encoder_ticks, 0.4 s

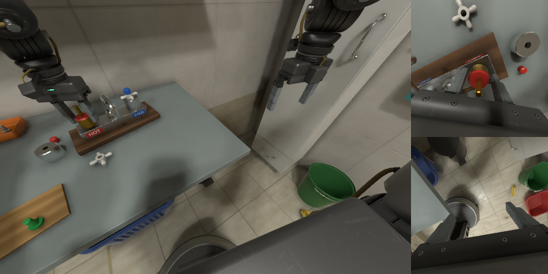R joints -14 141 31 118 -68 46 148, 400 -376 118, 0 0 -100, 0 -100 0, 110. L joints 134 19 -128 84 -74 43 -44, 569 232 78, 0 0 -100, 21 98 0, 51. Torso joints 465. Base. Head -18 45. Camera 127 -25 342, 67 -22 -71, -31 -95 0
1892,3651,2399,3393,1272,2569,3735,110,3569,2259,593,3005,1210,2534,1547,51,465,0,0,2048,1844,2566

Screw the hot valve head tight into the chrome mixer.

1892,3650,2398,3394,1273,2568,3735,110,3563,2263,606,3005,1200,2526,2154,51,465,0,0,2048,1844,2566
